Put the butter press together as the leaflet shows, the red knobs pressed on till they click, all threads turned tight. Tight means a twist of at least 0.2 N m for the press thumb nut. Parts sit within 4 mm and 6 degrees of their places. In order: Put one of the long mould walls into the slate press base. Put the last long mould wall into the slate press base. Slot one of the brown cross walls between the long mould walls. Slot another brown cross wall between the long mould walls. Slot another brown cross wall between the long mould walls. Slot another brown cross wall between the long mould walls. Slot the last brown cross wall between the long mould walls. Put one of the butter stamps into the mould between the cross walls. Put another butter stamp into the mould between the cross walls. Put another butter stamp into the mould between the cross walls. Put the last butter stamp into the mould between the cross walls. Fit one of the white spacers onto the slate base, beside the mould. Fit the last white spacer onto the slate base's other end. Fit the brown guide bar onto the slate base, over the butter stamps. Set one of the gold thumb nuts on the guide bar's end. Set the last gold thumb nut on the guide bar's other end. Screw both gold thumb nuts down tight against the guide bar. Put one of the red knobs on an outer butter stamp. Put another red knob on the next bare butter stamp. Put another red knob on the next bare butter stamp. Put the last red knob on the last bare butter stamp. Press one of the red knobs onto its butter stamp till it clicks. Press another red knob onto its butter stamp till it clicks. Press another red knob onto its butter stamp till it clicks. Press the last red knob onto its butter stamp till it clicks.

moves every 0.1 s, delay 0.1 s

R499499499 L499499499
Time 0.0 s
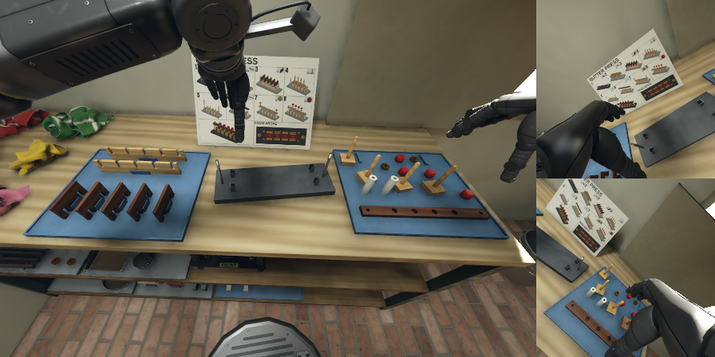C549 R595559319500600500487500599096t515488623i521606624m504606625r487607622l472604602e634560247 L485555339500600500513500401096t515512623i521394624m504394625r487393622l472396602e414526291 E492540

B499497494
B495491479
B491483461
B489479450
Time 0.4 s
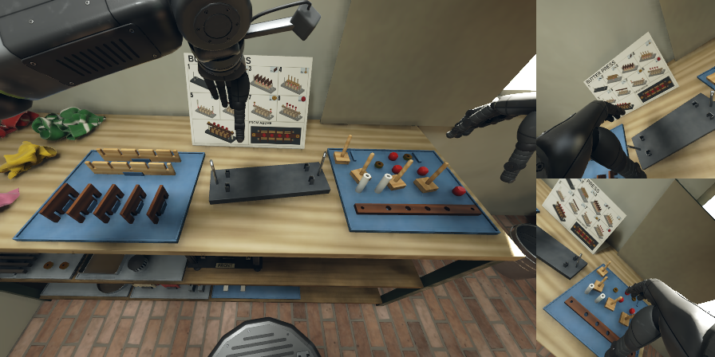C549 R596558319500600500487500599096t515488623i521606624m504606625r487607622l472604602e635561247 L485556338500600500513499401096t515512623i521394624m504394625r487393622l472396602e416525290 E492540

B489479451
B492484464
B496492482
hold
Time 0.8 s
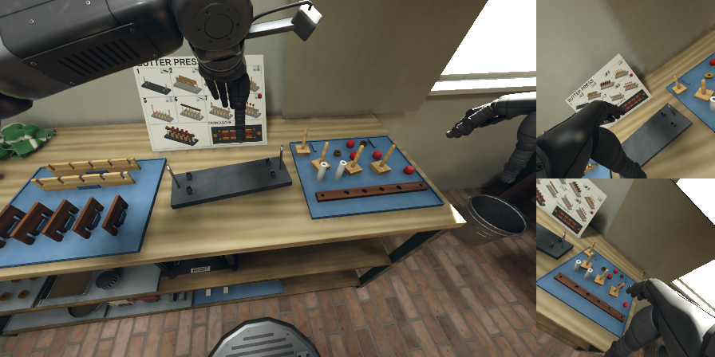C549 R595559320499600500487499599096t515488623i521606624m504606625r487607622l472604602e631561249 L484555339499600500513500401096t515512623i521394624m504394625r487393622l472396602e411526291 E492540

hold
hold
hold
hold
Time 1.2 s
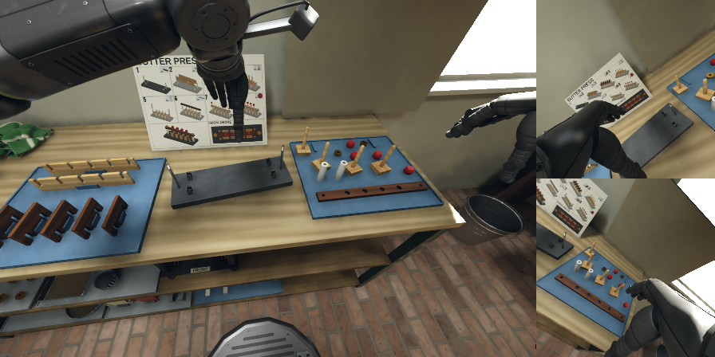C549 R595559319500600500487500599096t515488623i521606624m504606625r487607622l472604602e634561247 L485555339500600500513500401096t515512623i521394624m504394625r487393622l472396602e414526291 E492540

hold
hold
hold
L499499499 E508498
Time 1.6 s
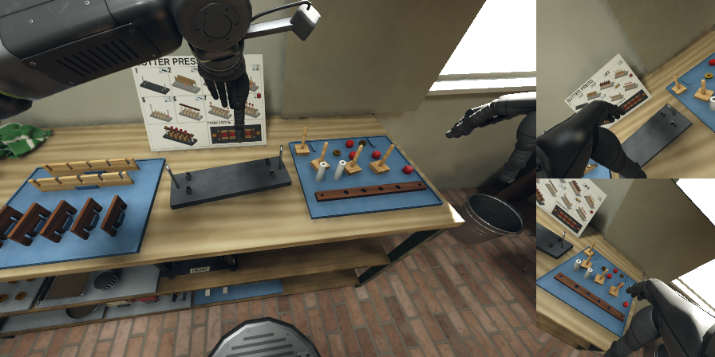C549 R595559319500600500487500599096t515488623i521606624m504606625r487607622l472604602e634560247 L485555339500600500513500401096t515512623i521394624m504394625r487393622l472396602e414526291 E492540

R500499499 E527494
E548489
E556487
E544489
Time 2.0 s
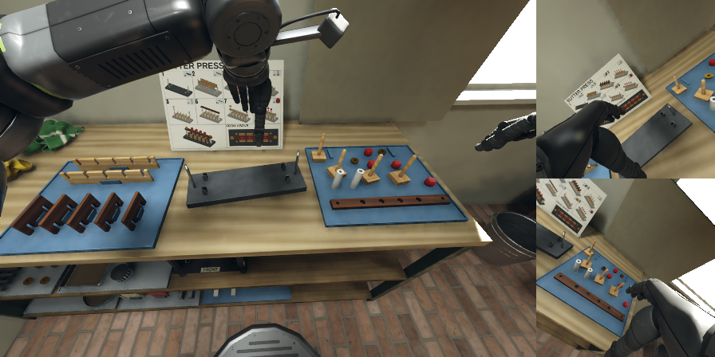C547 R607559304500600500501500600096t515488623i521606624m504606625r487607622l472604602e635561227 L501556339500600500499500400096t515512623i521394624m504394625r487393622l472396602e424526302 E501538

hold
hold
hold
hold
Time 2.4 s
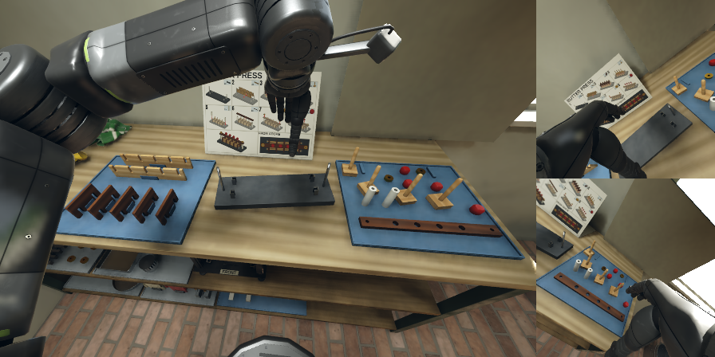C545 R613560294500600500510500599096t515488623i521606624m504606625r487607622l472604602e634562215 L511556338500600500490500400096t515512623i521394624m504394625r487393622l472396602e430527308 E506537

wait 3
Lr500501500
Li501500500m501500500r500518501l500505503
Li502500500r501548490l503533506
Li502500500m502500500r502562461l507560489
Lr502544449l507557460
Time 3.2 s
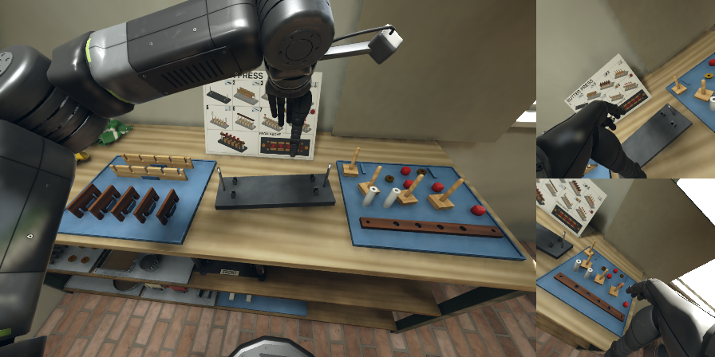C545 R613560294500600500510500599096t515488623i521606624m504606625r487607622l472604602e634562215 L511556338500600500490500400096t515512623i523395624m505394625r488443609l476431608e430527308 E506537

Lr501517458l502529455
Ll501505470
Lr501500494l501499489
L496499500t500498501i501505501m500502500r501500497l501500496
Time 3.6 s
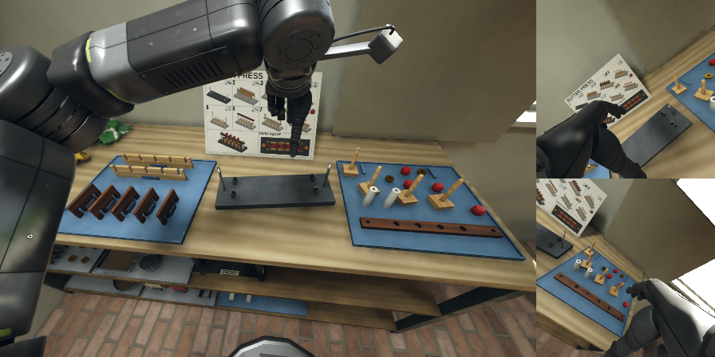C545 R613560294500600500510500599096t515488623i521606624m504606625r487607622l472604602e634562215 L511556338500600500490500400096t515512623i523394624m506394625r489460568l478461563e430527308 E506537

L480500504t500493501i501511501m500508500
L460501510t500489501i500514501m500512500r500500499
L446502514t500487501i500512500m500512500
L444502515t500488500i500511500m500512500
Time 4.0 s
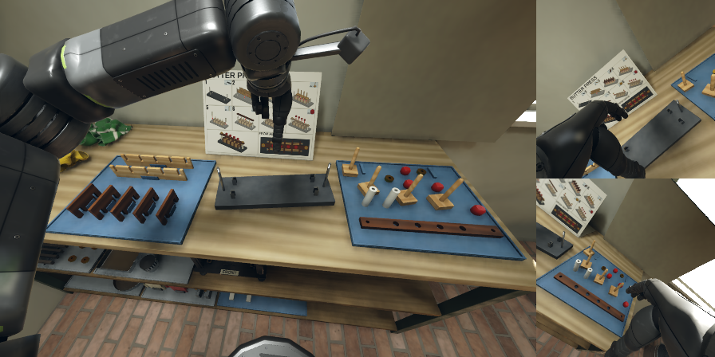C545 R613560294500600500510500599096t515488623i521606624m504606625r487607622l472604602e634562215 L497557342500600500490500401079t515501624i524409626m506405625r490460566l479461560e418530307 E506537

L446502515t500488500i500511500m500512500e458509486
L448502515t500488500i500512500m500512500e460509484
L447502514t500488500i500511500m500512500e462509482
L446503514t500489500i500512500m500512500e463513481
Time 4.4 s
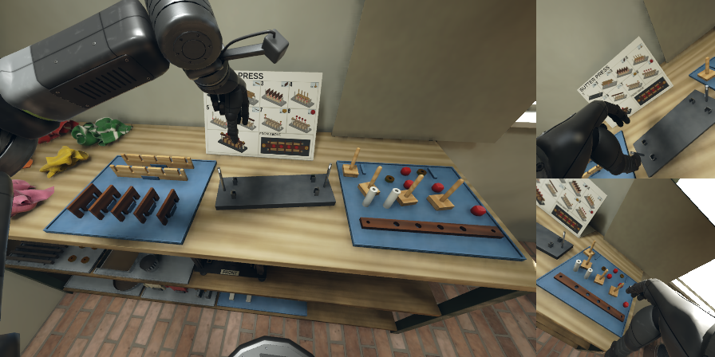C545 R614560294500600500510500599096t515488623i521606624m504606625r487607622l472604602e634562215 L476558348500600500490500401050t515487625i524424626m506420625r490460566l479461560e401534300 E506537

L445502515t500490500i500506500m500512500e465511479
L445503515t500491500i500506500m500505500e468510478
L446502515t500497500m500505500
L446502514t500496500
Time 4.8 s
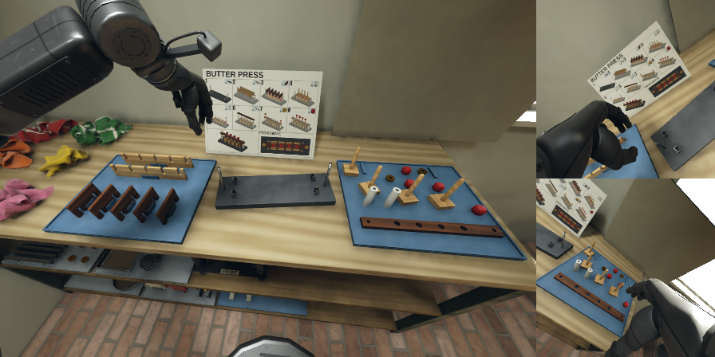C545 R614559294500600500510500599096t515488623i521606624m504606625r487607622l472604602e635562215 L457559354500600500490500401031t515476625i524431626m506430625r490460566l479461560e391537294 E506537

L446502515t500494499i500504499m500504499l500500499
L445502515t500499500i500500499m500501500
L446502515t499500500i500499500
L446503514t500501500
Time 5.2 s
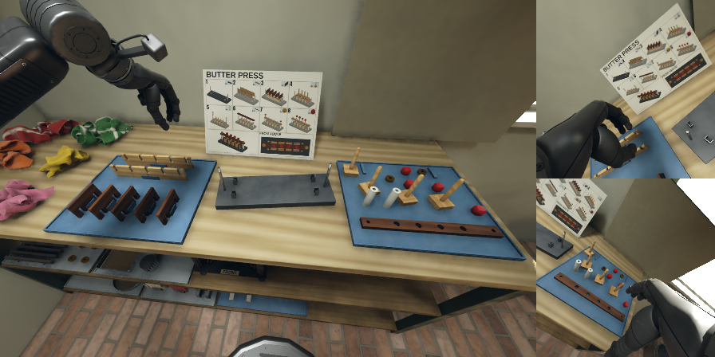C545 R614560294500600500510500599096t515488623i521606624m504606625r487607622l472604602e635562215 L432561361500600500490500401025t515474624i524434625m506433625r490460566l479461559e380543284 E506537

L447505515e487505484
L447506515
L447509514
L448514514
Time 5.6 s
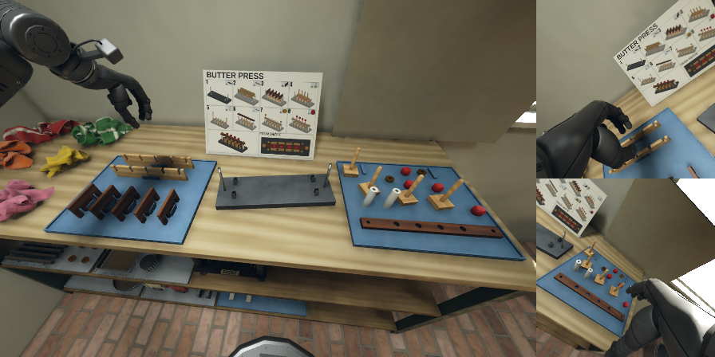C545 R614560294500600500510500599096t515488623i521606624m504606625r487607622l472604602e635562215 L411564368500600499490499401025t515473624i524433625m506433625r490460566l479461559e376545279 E506537

L453521513
L457528512
L468537509
L478546505
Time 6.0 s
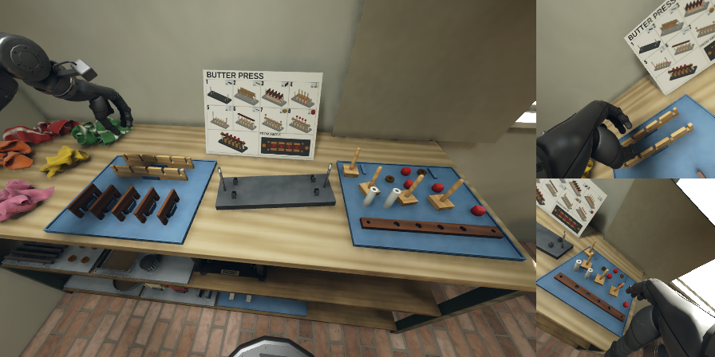C545 R614560294500600500510500599096t515488623i521606624m504606625r487607622l472604602e635562215 L394576373500600499490499401025t515473624i524433625m506433625r490460566l479461559e374550277 E506537

L490551502e494513491
L497553500e495512492
L500548499e496510493
L500541499e498511496
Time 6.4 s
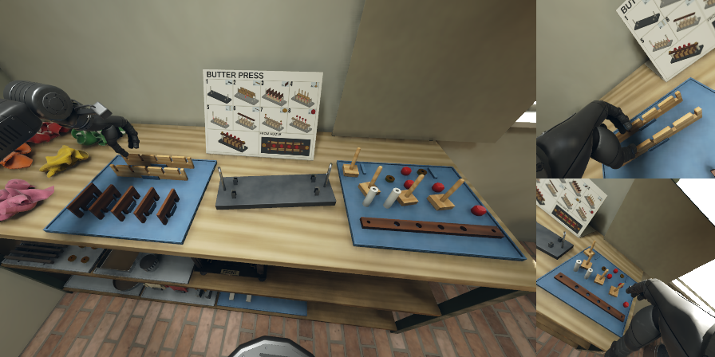C545 R614560294500600500510500599096t515488623i521606624m504606625r487607622l472604602e635562215 L391594374500600499490499401025t515473624i524433625m506433625r490460566l479461559e372554274 E506537

L501524499
L501511499
hold
hold
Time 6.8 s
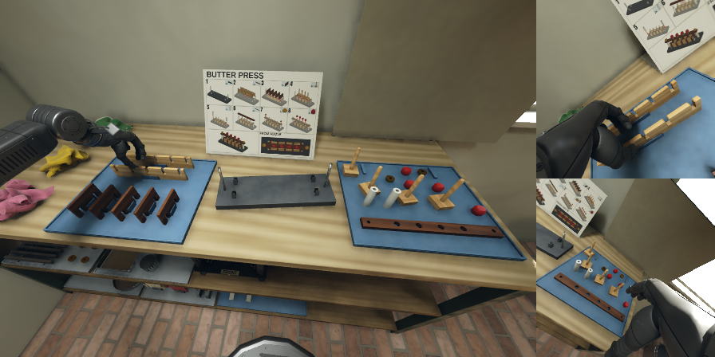C545 R614559294500600500510500599096t515488623i521606624m504606625r487607622l472604602e635562215 L391604373500600500490500401025t515473624i524433625m506433625r490460566l479461559e372557273 E506537

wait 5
L500498500
hold
L500498499
hold
hold
hold
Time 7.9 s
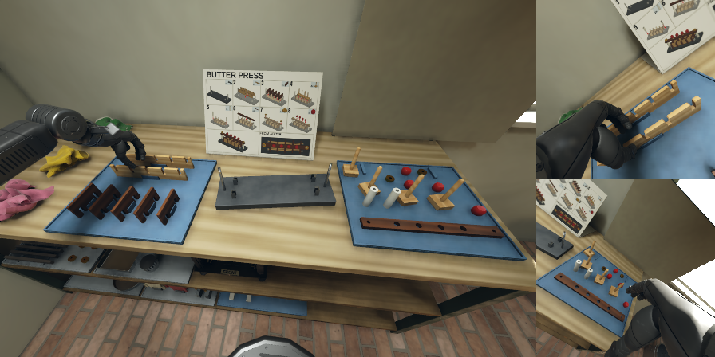C545 R614559294500600500510500599096t515488623i521606624m504606625r487607622l472604602e635562215 L391603373500600500490500401025t515473624i524433625m506433625r490460566l479461559e372557273 E506537

L502511500
L503522500t500498500i500503500m500503500
L503524500t500496500i500505500m500505500
L501515500t500496500i500505500m500505500
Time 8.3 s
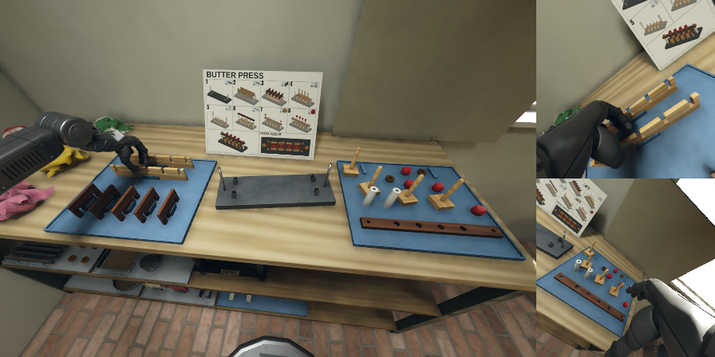C545 R614560294500600500510500599096t515488623i521606624m504606625r487607622l472604602e635562215 L392609374500600500490500401023t515472624i524434625m506435625r490460566l479461559e372558273 E506537

L500507499t500496500i500505500m500505500
Lt500497500i500505500m500505500
L500499499t500497500i500505500m500505500
Lt500496500i500506500m500505500
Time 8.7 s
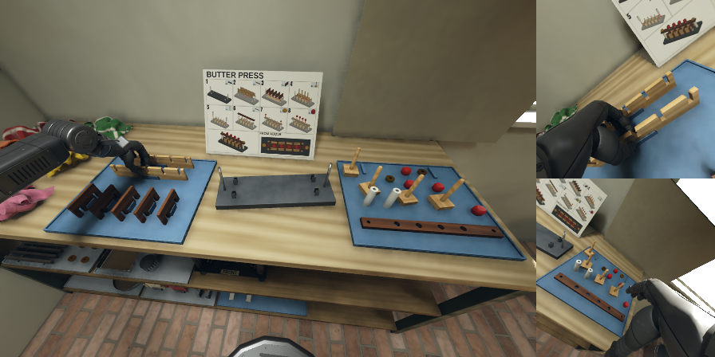C545 R614559294500600500510500599096t515488623i521606624m504606625r487607622l472604602e635562215 L392612374500600500490500401012t515468624i524440626m506441626r490460566l479461559e372559273 E506537

Li500506500m500505500
Lt499496500i500506500m500506500
Lt500498499i499502499m500501499
Lt500492497i499503498m500502497r500500499l500500499
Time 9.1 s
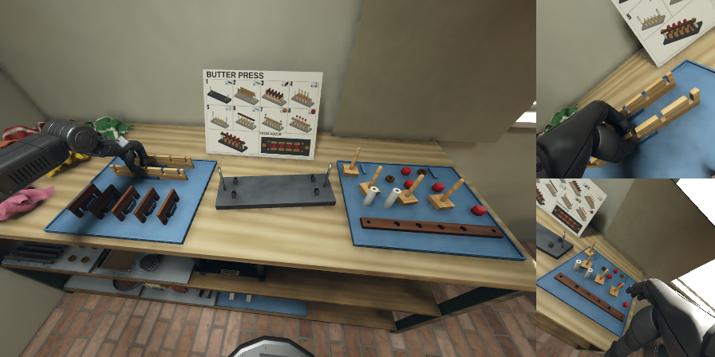C545 R614560294500600500510500599096t515488623i521606624m504606625r487607622l472604602e635562215 L392612374500600500490500401005t515466625i524446626m506446626r490460566l479461559e372559273 E506537

Lt501486495i498505497m500504496r500500497l501500497
Lt501486495i499506497m500506497
Lr500500497l501499497
L500492500r500500497l501500498
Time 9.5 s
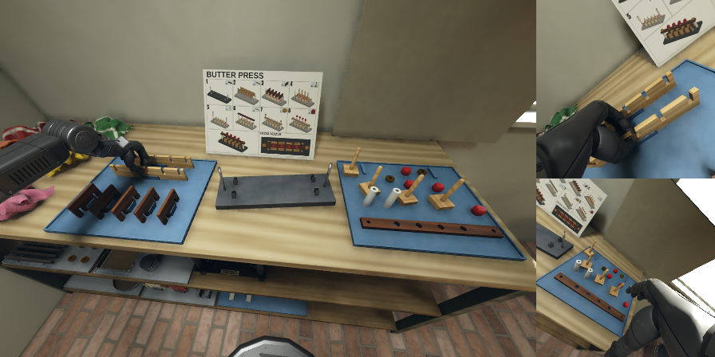C545 R614559294500600500510500599096t515488623i521606624m504606625r487607622l472604602e635562215 L392612374500600500490500401003t515464623i524446625m507445625r490460563l479461557e372559273 E506537

L500481500l500500498
L504467499r500500497l500500498
L511456498
L523454497t502488496i498507498r500500497l500499498
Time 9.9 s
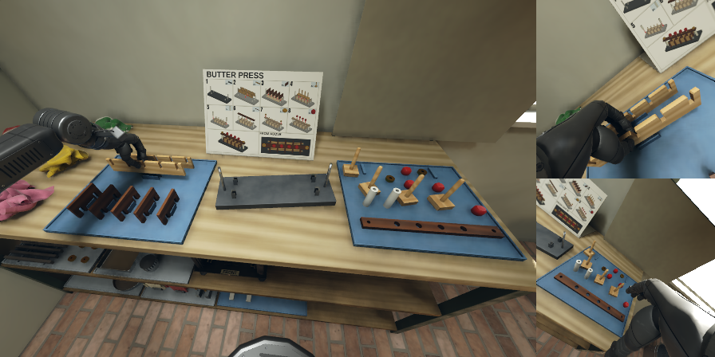C545 R614559294500600500510500599096t515488623i521606624m504606625r487607622l472604602e635562215 L394601373500600500490500400003t515464623i524446625m507445625r491460560l479460554e372557274 E506537

L537461496e505487509
L548472495500500500500e507489511
L553481494500498500500r499499499l500499499e509492514
L556488494500497500500e512495517
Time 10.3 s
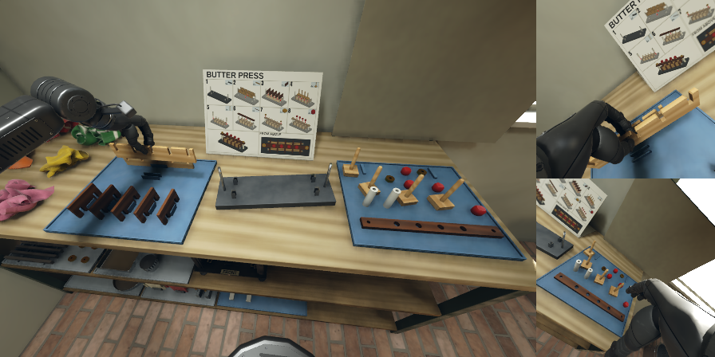C545 R614560294500600500510500599096t515488623i521606624m504606625r487607622l472604602e635562215 L411589372500600500491500400003t516464623i524446626m507445625r490460558l479459552e374553278 E506537

L556493494500497501500
L556494494500497500500r500499499l500499499
L555498493
L556498494500498500500
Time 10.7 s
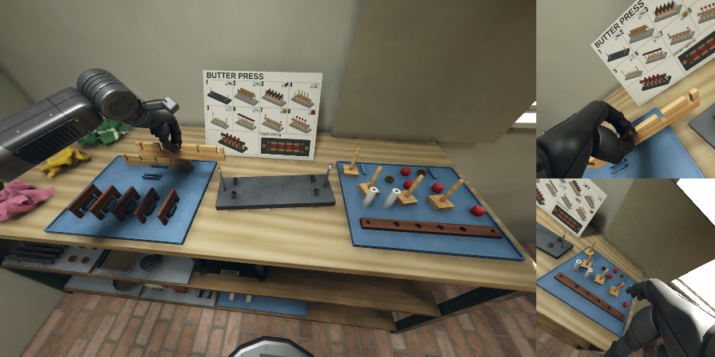C545 R614560294500600500510500599096t515488623i521606624m504606625r487607622l472604602e635562215 L434587370499600500495500400003t516464623i524446626m507445625r490458557l478458551e381552286 E506537

L556499494500498501500r500498499e527495527
L556499494500498501500e530493527
L555499493500498500500e532494526
L557499493500498500500e537496527
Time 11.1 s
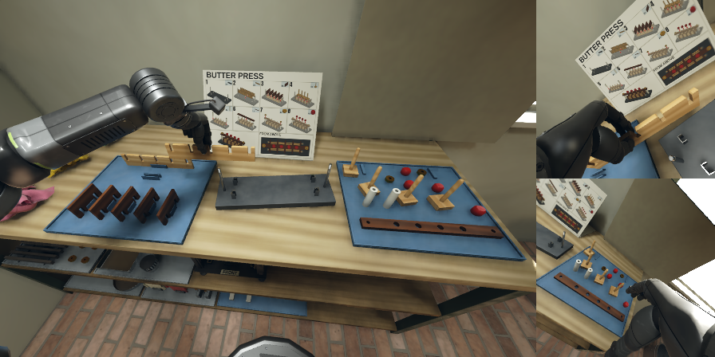C545 R614560294500600500510500599096t515488623i521606624m504606625r487607622l472604602e635562215 L457587367498600500498500400003t516464623i524446626m507445625r490457556l478458551e393550297 E506537

L555500494500498500500e538497525
L556500494500498501500e542496524
L555501493500497501500e545496522
L555503493500497500500e546498519
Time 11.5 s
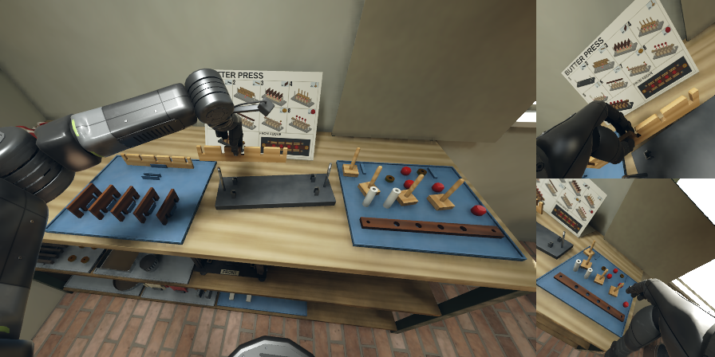C545 R614560294500600500510500599096t515488623i521606624m504606625r487607622l472604602e634562215 L477587365497600500501500400003t516464623i524446626m507445625r490457556l478458551e405549305 E506537

L553507493
L542516495
L522526497
L506527499
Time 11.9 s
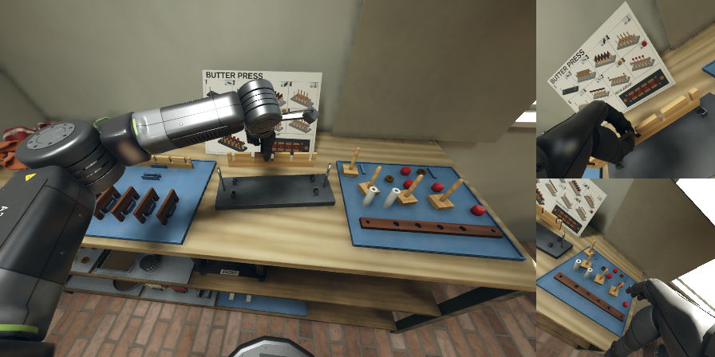C545 R613560294500600500510500599096t515488623i521606624m504606625r487607622l472604602e634562215 L497594363497600499503500400003t516464623i524446626m507445625r490457556l478458551e424551312 E506537

L499515499
L499505499
hold
L499499499
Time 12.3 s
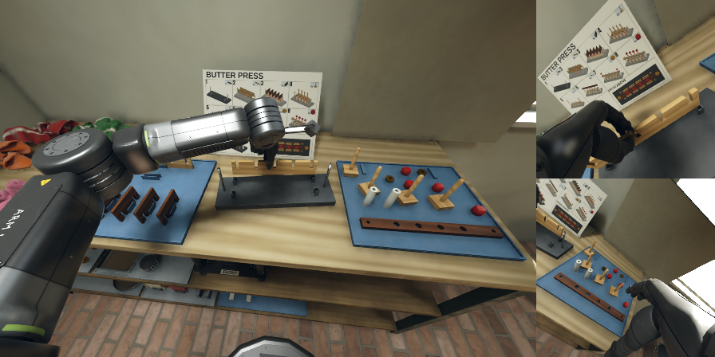C545 R613560294500600500510500599096t515488623i521606624m504606625r487607622l472604602e634562215 L498599363497600500503500400003t516464623i524445626m507445625r490457556l478458551e424554312 E506537

hold
hold
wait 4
L498499499
hold
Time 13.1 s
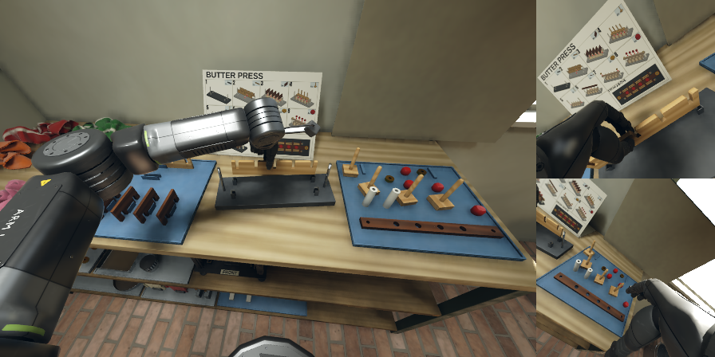C545 R613560294500600500510500599096t515488623i521606624m504606625r487607622l472604602e634562215 L497599363497600500503500400003t516464623i524445626m507445625r490457556l478458551e424554312 E506537

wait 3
L499498499
hold
hold
L498500498503500500500
L498502497505501500500
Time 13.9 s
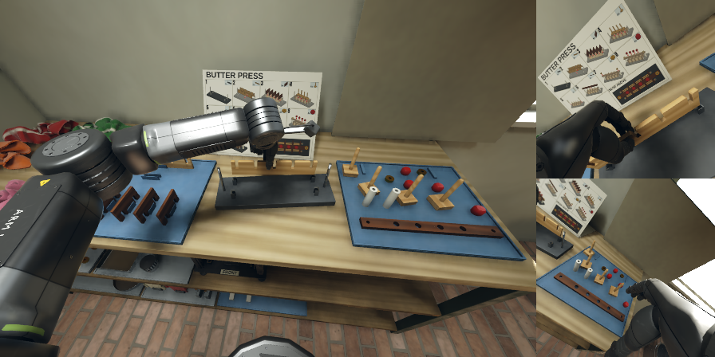C545 R613560294500600500510500599096t515488623i521606624m504606625r487607622l472604602e634562215 L497598363497600501503501400003t516464623i524445626m507445625r490457556l478458551e423554312 E506537

hold
L499501498
L499505499
L499509499e501502500
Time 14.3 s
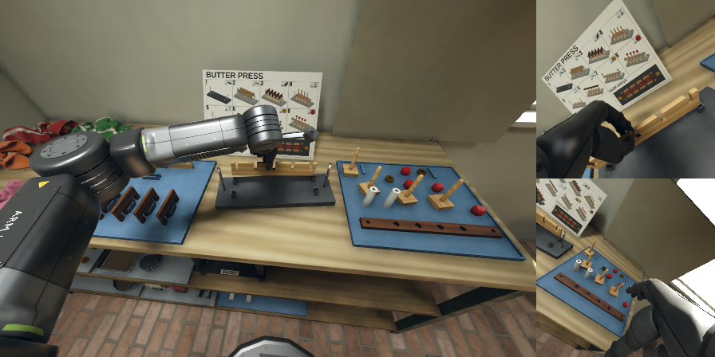C545 R613560294500600500510500599096t515488623i521606624m504606625r487607622l472604602e634562215 L497600362497600504502504400003t516464623i524446626m507445625r490457556l478458551e422555311 E506537

L500508499
L501504500501500499500
L499505499501500497500
L497506499500500496500
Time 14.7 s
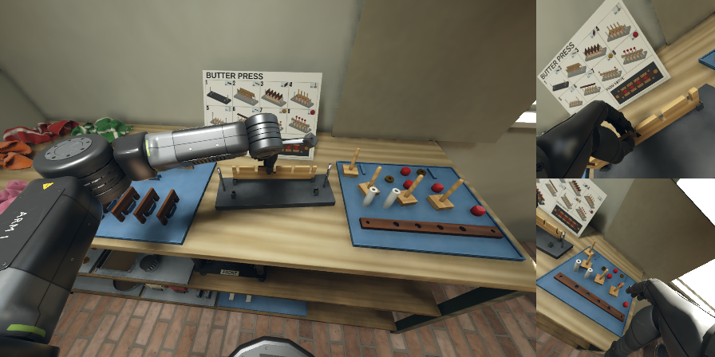C545 R614560294500600500510500599096t515488623i521606624m504606625r487607622l472604602e634562215 L497603363498600505502505400003t516464623i524445626m507445625r490457556l478458551e422556311 E506537

L497505499500500496500
L498502499
hold
L499499499
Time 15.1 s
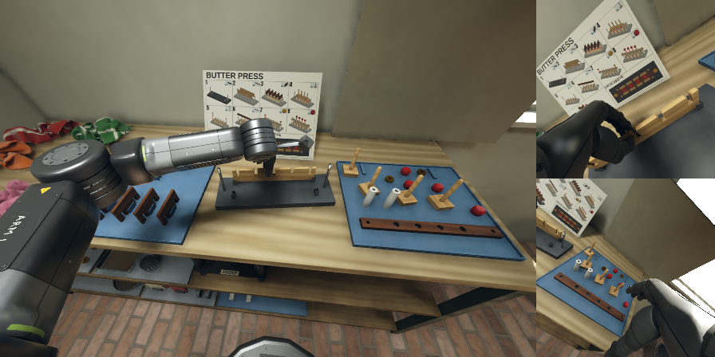C545 R614560294500600500510500599096t515488623i521606624m504606625r487607622l472604602e634562215 L497605362502600505503505400003t516464623i524445626m507445625r490457556l478458551e420558311 E506537

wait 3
L499502500
L499506499
L499507499
L499505499t502491498i499506498m499504499
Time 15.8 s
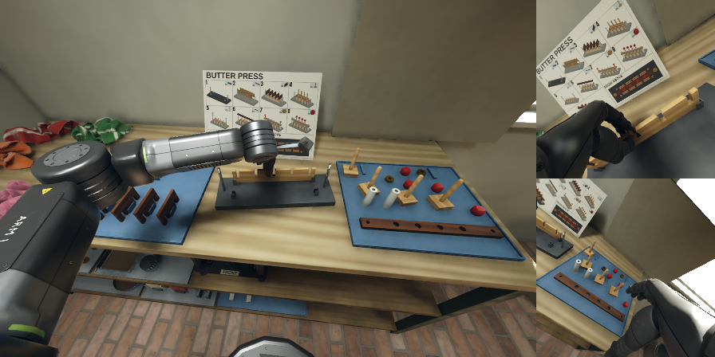C545 R614560294500600500510500599096t515488623i521606624m504606625r487607622l472604602e634562215 L497607363502600505503505400003t516464623i524445626m507445625r490457556l478458551e420559311 E506537

Lt501497499i500502499m500501499
L499501499t500501500i500499500m500499500
Li500498500
Lt500502500i499498500m500498500
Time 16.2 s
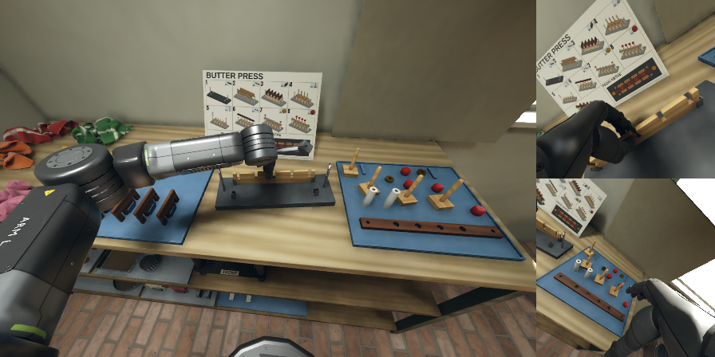C545 R614560294500600500510500599096t515488623i521606624m504606625r487607622l472604602e634562215 L497609363502600505503505400007t516466624i524444626m507444625r490457556l478458551e420560311 E506537

Lt500502500i500498500m500497500
Lt500506500i500493500m500493500r500501501l500501501
Lt500508500i500490500m500490500r500501502
Lt500506500r500502506l501502505
Lr500501504l501501503
